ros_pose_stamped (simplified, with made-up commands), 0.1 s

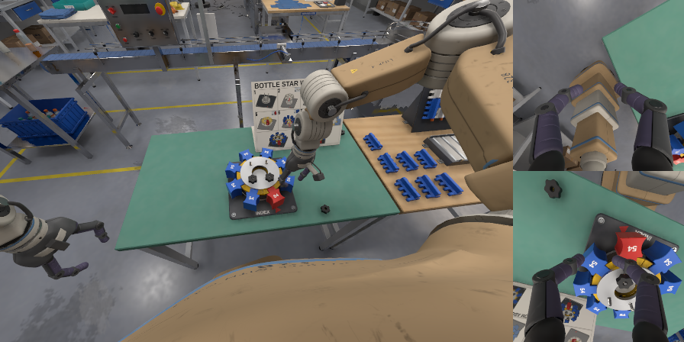R 344 -232 130, 0 0 -100, -14 99 0, 42, tips 0 -30 146, 0 29 146. L 289 347 153, 0 0 -100, 83 -56 0, 47, tips 0 32 146, 0 -32 146. Base. Head -17 54. Camera 86 -21 621, 55 -17 -81, -30 -95 0
right_pose: {position: {x: 0.3441, y: -0.2322, z: 0.1305}, orientation: {x: -0.071, y: 0.997, z: 0.002, w: 0.001}}
right_gripper: {position: 0.0418}
right_thumb: {thumb_x: 0.0000, thumb_y: -0.0296, thumb_z: 0.1459}
right_index: {index_x: 0.0000, index_y: 0.0287, index_z: 0.1463}
left_pose: {position: {x: 0.2886, y: 0.3467, z: 0.1526}, orientation: {x: 0.884, y: 0.467, z: 0.001, w: 0.000}}
left_gripper: {position: 0.0474}
left_thumb: {thumb_x: 0.0000, thumb_y: 0.0323, thumb_z: 0.1456}
left_index: {index_x: 0.0000, index_y: -0.0317, index_z: 0.1461}
base: {forward: 0.0000, left: 0.0000, turn_left: 0.000}
head: {pan: -0.301, tilt: 0.949}

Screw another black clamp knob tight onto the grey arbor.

right_pose: {position: {x: 0.3233, y: -0.2584, z: 0.1145}, orientation: {x: -0.261, y: 0.965, z: 0.000, w: -0.001}}
right_gripper: {position: 0.0421}
right_thumb: {thumb_x: 0.0000, thumb_y: -0.0296, thumb_z: 0.1457}
right_index: {index_x: 0.0000, index_y: 0.0281, index_z: 0.1462}
left_pose: {position: {x: 0.2888, y: 0.3466, z: 0.1526}, orientation: {x: 0.884, y: 0.467, z: 0.002, w: -0.001}}
left_gripper: {position: 0.0475}
left_thumb: {thumb_x: 0.0000, thumb_y: 0.0322, thumb_z: 0.1456}
head: {pan: -0.299, tilt: 0.950}
